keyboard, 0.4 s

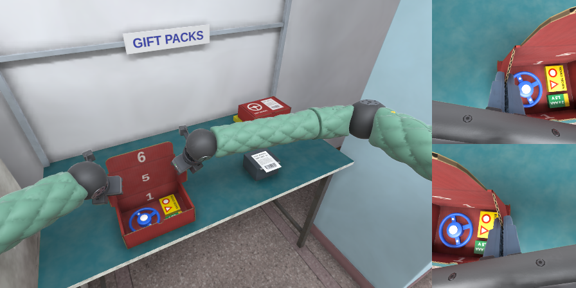R -111 589 629, -36 82 44, 72 -5 69, 2. L -327 589 518, -15 82 55, 98 4 20, 2. Base. Camera 773, 0 61 79, 100 -1 0

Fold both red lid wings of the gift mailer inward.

R> a2 f14 s21 i7 e17 j8 x2 L> d19 f15 s11 i11 q16 j1 x2
